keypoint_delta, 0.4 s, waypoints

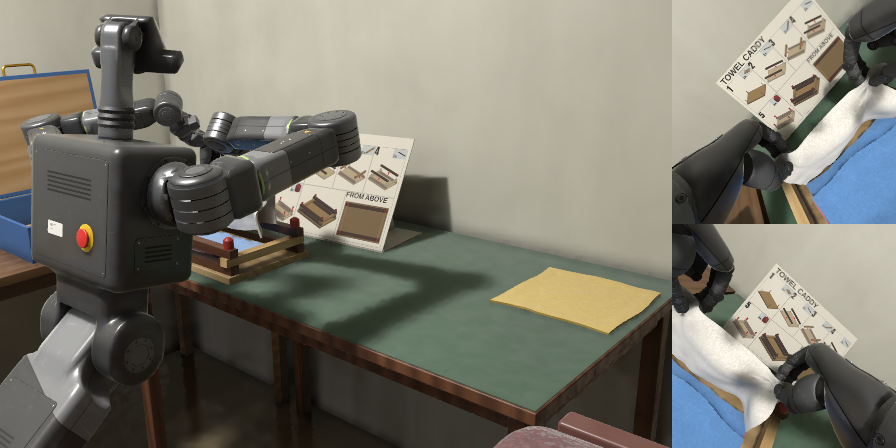R -186 418 1687, 13 97 19, 55 -22 81, 0, tips 18 43 122, 24 59 125, 6 58 125, -10 43 56, -22 41 51. L -324 417 1813, 0 100 0, -81 0 -59, 0, tips 16 -42 123, 24 -58 125, 6 -56 125, -10 -43 56, -22 -42 51. Base. Camera 1349, -1 29 96, 100 3 0

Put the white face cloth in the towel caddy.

R501514506503498503498500496t501522489i497485494m500487494r500500500l500500500 L500510505501500500501500500t503477489i497515494m499513494r500500501l500500500 B500500500
